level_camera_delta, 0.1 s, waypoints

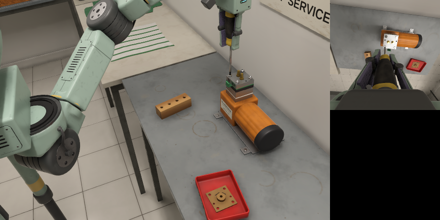R 138 394 735, 0 100 0, 43 0 -90, 24. Base. Camera 665, -7 64 76, 99 11 0

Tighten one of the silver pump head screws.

R500504500500555501476 B500500500
